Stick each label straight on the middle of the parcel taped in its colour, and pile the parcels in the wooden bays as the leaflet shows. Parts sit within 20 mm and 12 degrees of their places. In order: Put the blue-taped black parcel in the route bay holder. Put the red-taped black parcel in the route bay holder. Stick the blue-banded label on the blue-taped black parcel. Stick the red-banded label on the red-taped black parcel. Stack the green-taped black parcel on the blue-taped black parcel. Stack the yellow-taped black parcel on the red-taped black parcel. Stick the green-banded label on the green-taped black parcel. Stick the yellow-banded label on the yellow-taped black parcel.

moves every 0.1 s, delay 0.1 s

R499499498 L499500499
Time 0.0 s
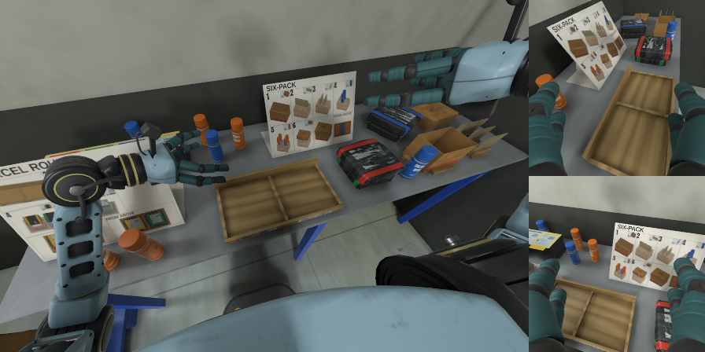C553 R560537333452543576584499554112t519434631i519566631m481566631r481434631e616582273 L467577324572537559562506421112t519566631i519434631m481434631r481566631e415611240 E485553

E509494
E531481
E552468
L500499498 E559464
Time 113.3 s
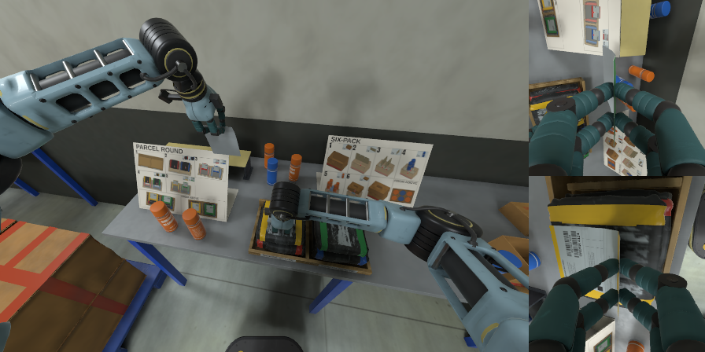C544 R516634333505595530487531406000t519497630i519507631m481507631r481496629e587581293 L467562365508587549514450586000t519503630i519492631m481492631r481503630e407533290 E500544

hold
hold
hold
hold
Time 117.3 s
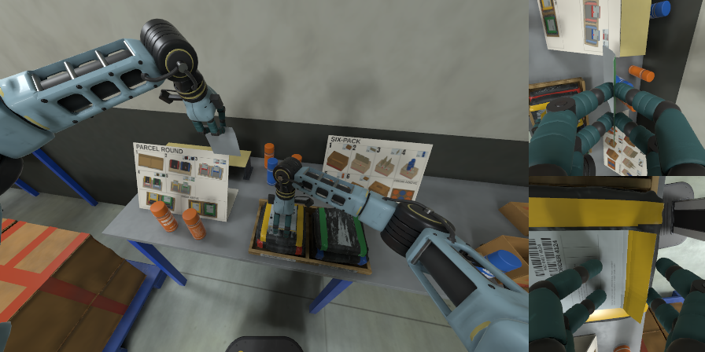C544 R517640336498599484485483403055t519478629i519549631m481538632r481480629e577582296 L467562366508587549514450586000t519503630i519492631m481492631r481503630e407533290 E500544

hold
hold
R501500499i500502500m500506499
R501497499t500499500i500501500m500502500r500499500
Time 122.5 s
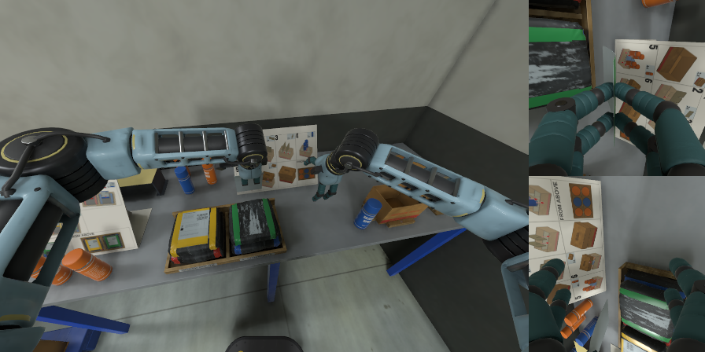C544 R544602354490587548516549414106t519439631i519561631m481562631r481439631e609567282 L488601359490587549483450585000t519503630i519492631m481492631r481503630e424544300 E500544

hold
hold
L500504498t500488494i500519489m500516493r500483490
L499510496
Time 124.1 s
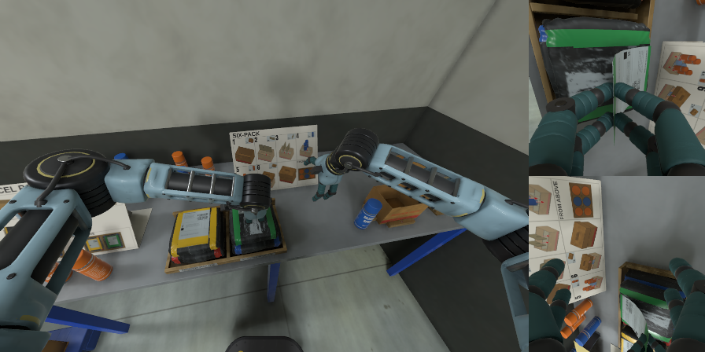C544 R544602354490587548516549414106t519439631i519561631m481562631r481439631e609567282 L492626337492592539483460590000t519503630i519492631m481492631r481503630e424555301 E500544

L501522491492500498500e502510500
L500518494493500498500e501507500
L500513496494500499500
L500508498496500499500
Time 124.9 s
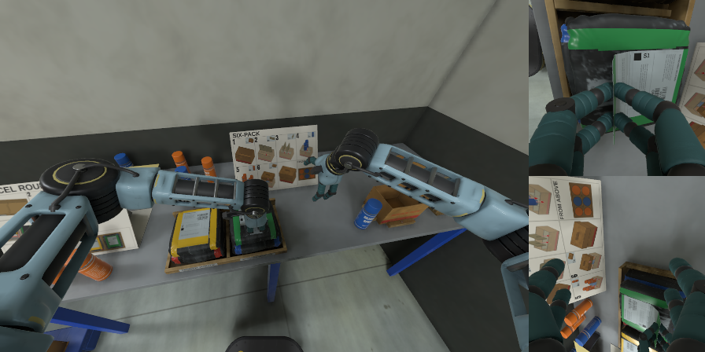C544 R544602354490587548516549414106t519439631i519561631m481562631r481439631e609567282 L493634334494596529482470594000t519503630i519492631m481492631r481503630e425558301 E500544

hold
L499500500
L498500500
hold
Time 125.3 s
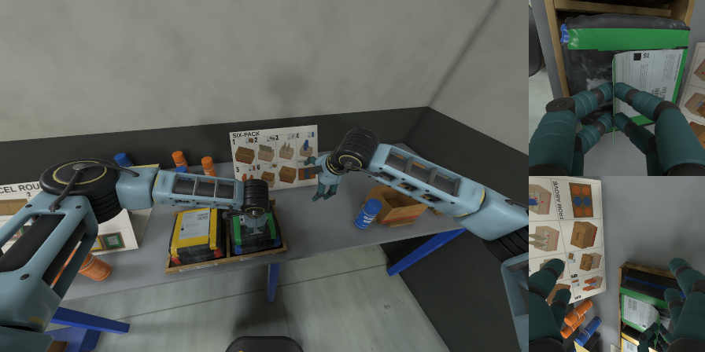C544 R544602354490587548516549414106t519439631i519561631m481562631r481439631e609567282 L493634334494596529482470594000t519503630i519492631m481492631r481503630e425559301 E500544

hold
hold
L498498503497500500500t500494497i500510495m500509496r500491495
L498497507494500499500t500501500i500499500m500500499r500500499
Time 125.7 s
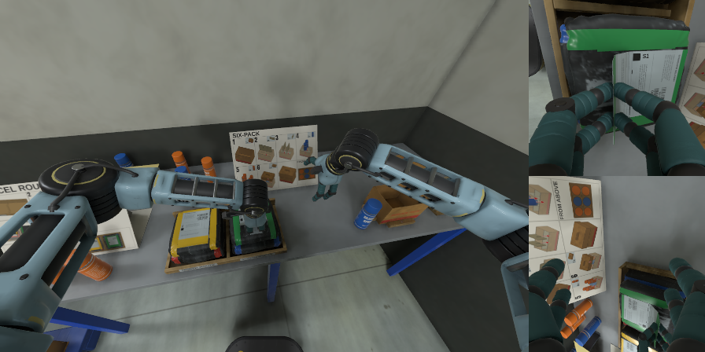C544 R544602354490587548516549414106t519439631i519561631m481562631r481439631e609567282 L492634335495596528482471594000t519503630i519492631m481492631r481503630e424559301 E500544

L497497511491499498500t500502500i500498500m500498500r500502500
L497499512490499498500t500504500i500496500m500496500r500504500
L498501509487499497500t500512500i500491499m500490500r500512500
L499504504485500497500t500524500i500479499m500478499r500524500
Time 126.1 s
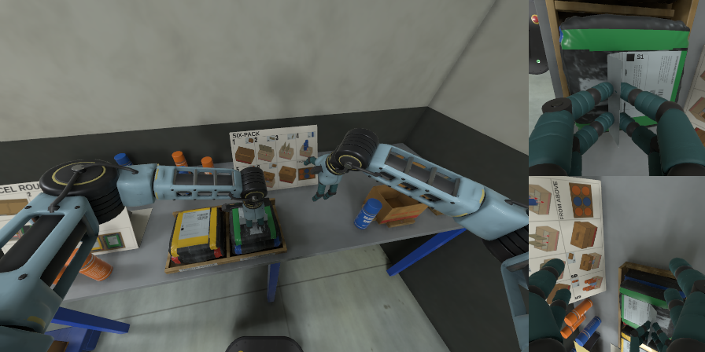C544 R544602354490587548516549414106t519439631i519561631m481562631r481439631e609567282 L492634338497599516481483597006t519509630i519486631m481488631r481508630e425559301 E500544

L499506499484500496500t500520500i500479499m500477498r500519500
L500507497483500497500t500511500i500488500m500480498r500512500
L500507497483500497500i500497500m500487498
L500507497483500496500t500500501i500504501m500492500
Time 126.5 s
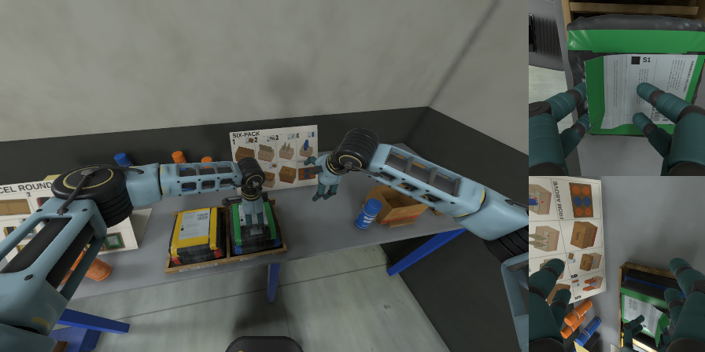C544 R544602354490587548516549414106t519439631i519561631m481562631r481439631e610567282 L492636338500600496480504598043t519527630i519469631m481466629r481526631e428563302 E500544

L500508497487500497500
L499509498492500498500i500504500m500499501
L499509498496500499500i500504500m500501502
L499508499m500503502
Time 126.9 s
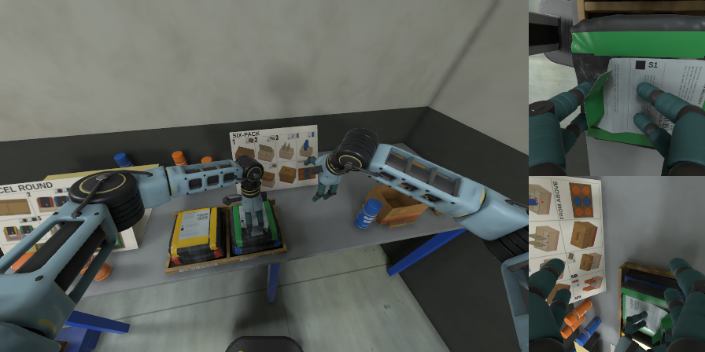C544 R544602354490587548516549414106t519439631i519561631m481562631r481439631e609567282 L492639337504598483481517597040t519527631i519472631m481465630r481527631e430566302 E500544

Lm500503502
L500506498t500497500i500505499m500503500r500497500
Lt500494499i500509498m500509499r500491499
Lt500492498i500512496m500512497r500488497
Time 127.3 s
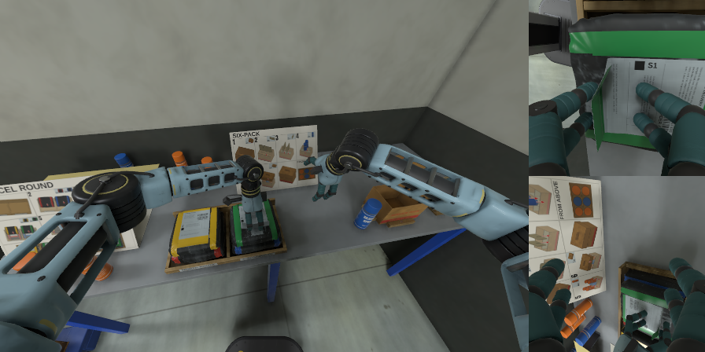C544 R544602354490587548516549414106t519439631i519561631m481562631r481439631e609567282 L492639338503599484481517597033t519526630i519477631m481469631r481525630e431567302 E500544

Lt500494499i500507498m500508499r500492498
Lt500501501i500494501m500492501r500502501
Lt500504501m500492501r500505501
Li500492501m500492501
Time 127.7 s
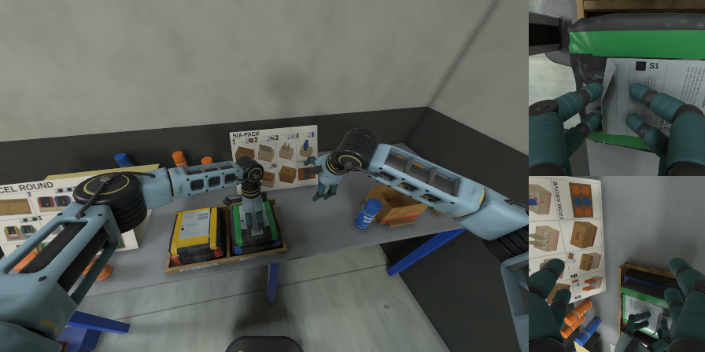C544 R544602354490587548516549414106t519439631i519561631m481562631r481439631e609567282 L492640338503598483481517597028t519520629i519476630m481470631r481518629e431567302 E500544

Li500492501m500492500
Li500492501m500492500r500503501
Li500492501m500492500r500502501
Li500492501m500492500
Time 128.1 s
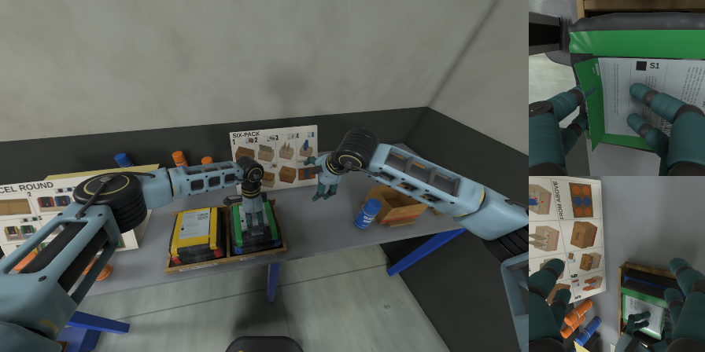C544 R544602354490587548516549414106t519439631i519561631m481562631r481439631e609567282 L492640338503598483481517597036t519520629i519468632m481462631r481519629e431567302 E500544

Li500492500m500492500
Li500492500m500492499
hold
hold
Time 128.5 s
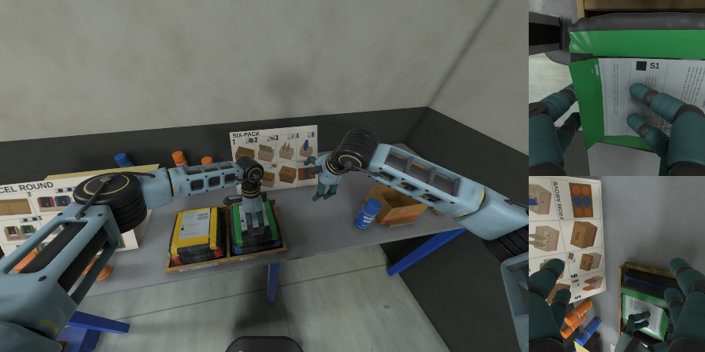C544 R544602354490587548516549414106t519439631i519561631m481562631r481439631e609567282 L492640338503598483481517597045t519520629i519459632m481453630r481519629e431567302 E500544

hold
L499500499t500503501i500494500m500498501
L498496500t500501500i500499500m500500501r500501500
L498487500m500499500
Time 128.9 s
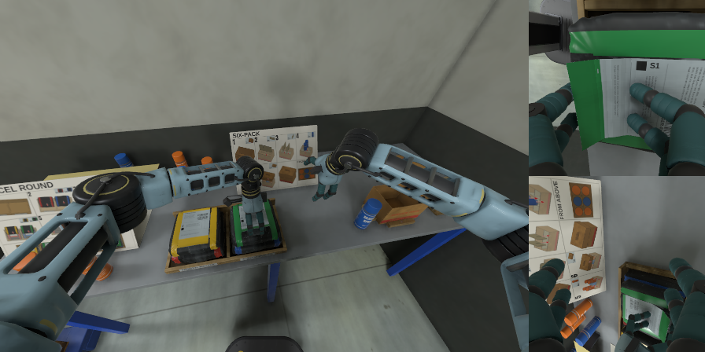C544 R544602354490587548516549414106t519439631i519561631m481562631r481439631e609567282 L492640337503598483481518597050t519521629i519455632m481451631r481520629e431567302 E500544

L498477500502501500500t500502500i500499500m500498500r500503500
L496468498505501501500t500522502i500487500m500488500r500523502
L494464495508502502500t500534502i500479499m500483500r500536502
L490463492513502502500t500533501i500481499r500535501
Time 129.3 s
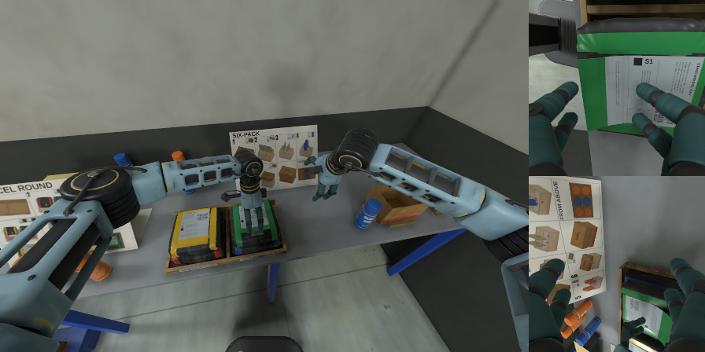C544 R544602354490587548516549414106t519439631i519561631m481562631r481439631e609567282 L491630337502599488482512597078t519540632i519446632m481441631r481537632e427562302 E500544

L488465490517503502500t500520500
L485467489520503503500t500509499i500496499r500512499
L484469488522503503500i500502500m500501501
L484469488522503503500i500504500m500505501
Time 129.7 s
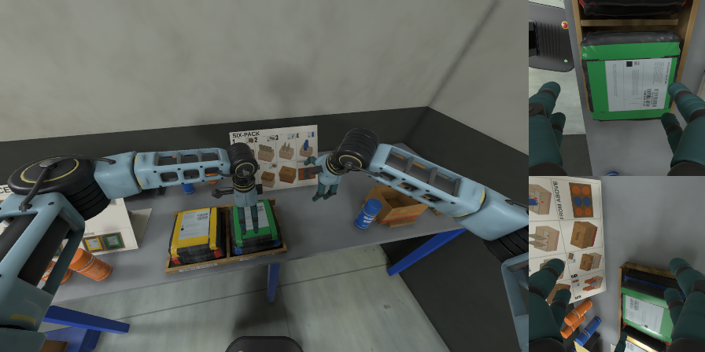C544 R544602354490587548516549414106t519439631i519561631m481562631r481439631e610567282 L486619334499599511485489598109t519560631i519435631m481434631r481560631e417553299 E500544

L485470487522504503500
L485471488521504504500
L486473489520503504500
L489478491516502503500
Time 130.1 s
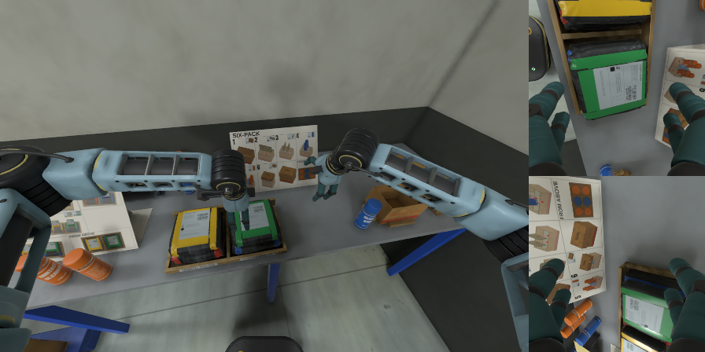C544 R544602354490587548516549414106t519439631i519561631m481562631r481439631e610567282 L481608331497593537490463592106t519561631i519439631m481439632r481561631e409547295 E500544

L492485493512502502500
L495491496
Le498494498
hold
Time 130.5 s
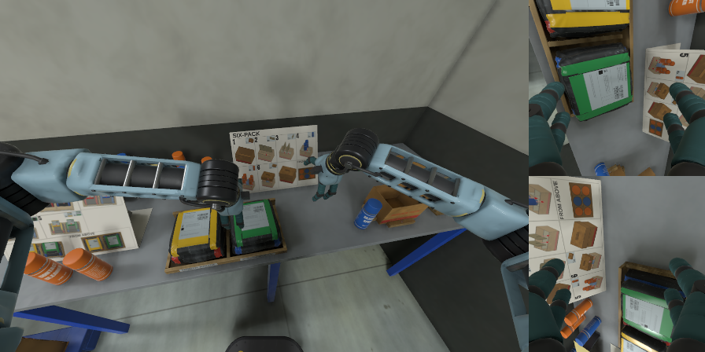C544 R544602354490587548516549414106t519439631i519561631m481562631r481439631e610567282 L479604330496588547492453588106t519561631i519439631m481439632r481561631e407545293 E500544

L500500499500500500500
hold
hold
hold
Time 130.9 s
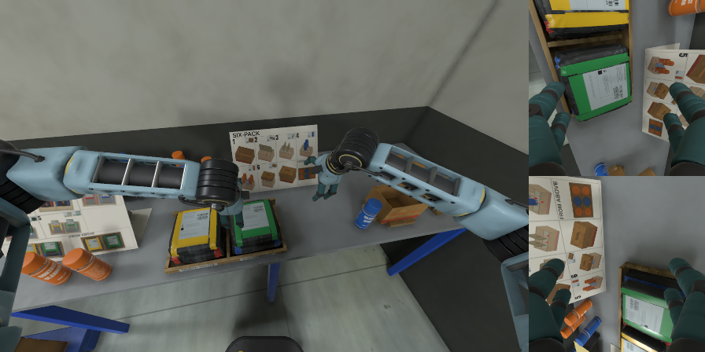C544 R544602354490587548516549414106t519439631i519561631m481562631r481439631e609567282 L479604330496588547492453588106t519561631i519439631m481439632r481561631e407544293 E500544

hold
hold
hold
hold
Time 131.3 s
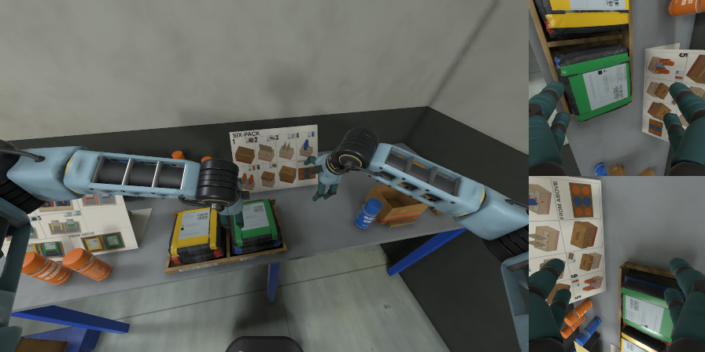C544 R544602354490587548516549414106t519439631i519561631m481562631r481439631e609567282 L479604330496588546492453588106t519561631i519439631m481439632r481561631e407544293 E500544

hold
hold
hold
hold
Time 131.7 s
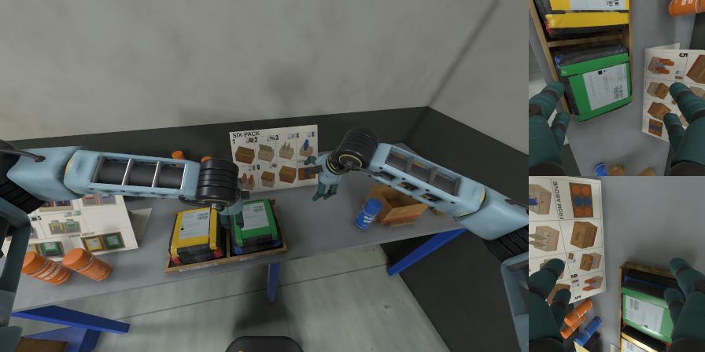C544 R544602354490587548516549414106t519439631i519561631m481562631r481439631e609567282 L479604330496588546492453588106t519561631i519439631m481439632r481561631e407544293 E500544

done
